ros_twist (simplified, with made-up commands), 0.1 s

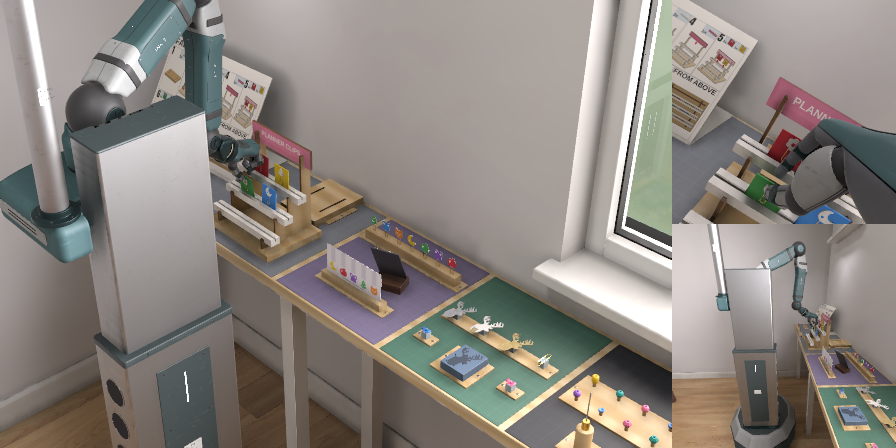R 177 -436 976, 24 -19 -95, -6 -98 18, 4, tips 15 33 125, 15 60 126, 6 44 74. Base. Camera -1612 891 2245, 62 -57 -54, -68 -74 -1

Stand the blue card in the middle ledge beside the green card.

twist: {linear: {x: 0.002, y: -0.001, z: -0.037}, angular: {x: 0.00, y: 0.00, z: 0.00}}
gripper: {position: 0.004}
thumb: {thumb_x: 0.000, thumb_y: 0.000, thumb_z: 0.000}
index: {index_x: 0.000, index_y: 0.000, index_z: 0.000}
middle: {middle_x: 0.000, middle_y: 0.000, middle_z: 0.000}
cmd_vel: {linear: {x: 0.000, y: 0.000}, angular: {z: 0.00}}
